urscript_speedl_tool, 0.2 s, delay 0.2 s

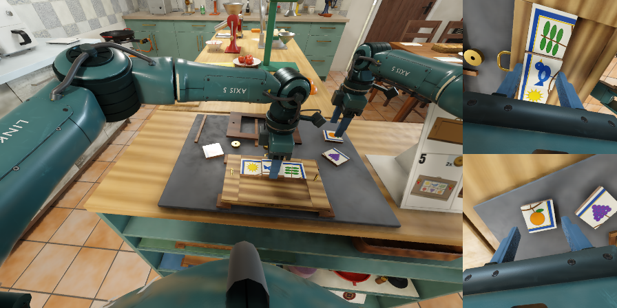R 344 344 496, -1 100 1, -22 0 -98, 69. L 109 354 331, 1 100 0, -9 0 -100, 55. Base. Camera 404, 0 69 73, 100 0 0

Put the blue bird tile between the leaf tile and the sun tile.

speedl(in_tool([0.000, 0.000, 0.000, 0.00, 0.00, 0.00]), a=5) # right
rq_move(95) # right
speedl(in_tool([-0.001, -0.009, 0.008, 0.00, 0.00, 0.00]), a=5) # left
rq_move(151) # left
set_base([0.000, 0.000, 0.00])
